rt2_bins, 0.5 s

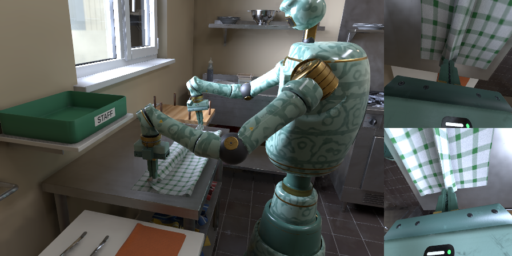R 497 -294 927, -18 1 -98, 98 0 -18, 3. L 531 321 930, -4 0 -100, -100 1 4, 2. Base. Camera 204 1117 1413, 22 -91 -34, -97 -24 3

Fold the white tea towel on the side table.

0 93 128 154 128 120 128 241 90 128 157 128 126 128 255 128 128 128
